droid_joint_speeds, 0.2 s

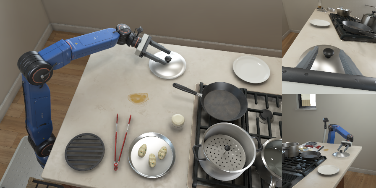R joints 39 12 94 -77 57 -84, 731 -729 970, -14 -93 -33, -99 15 0, 74. Camera -250 -787 2017, 56 12 -82, 19 -98 -1

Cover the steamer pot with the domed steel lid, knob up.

[0.05, 0.04, -0.01, -0.03, -0.05, 0.03, 0.42]
